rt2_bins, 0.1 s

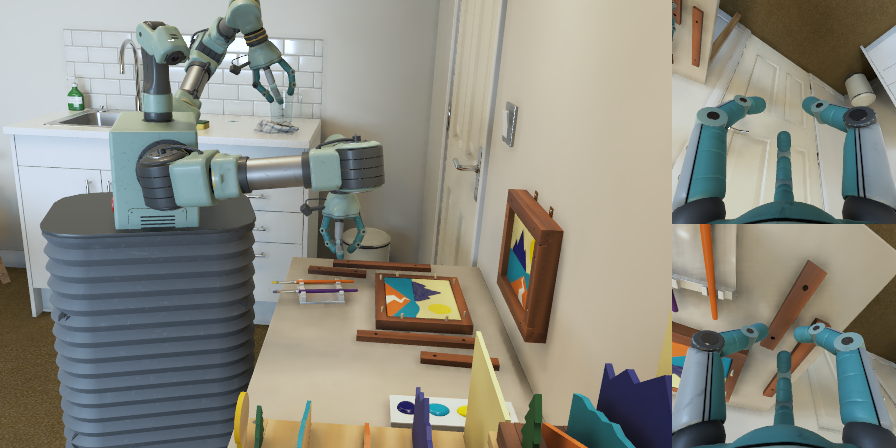R 439 -47 64, 6 0 -100, 36 93 2, 31, tips 0 -28 144, 18 11 144, -19 11 143. L 333 281 392, 40 8 -91, -70 67 -24, 47, tips 0 32 147, 27 -16 146, -27 -16 146. Base. Camera 79 -1412 593, 23 92 -31, 97 -23 4

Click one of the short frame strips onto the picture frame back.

0 128 129 128 128 129 128 169 128 128 128 128 128 128 128 128 128 128 128 128 128 128 128 170 128 128 128 128 128 128 128 128 128 128 128 128
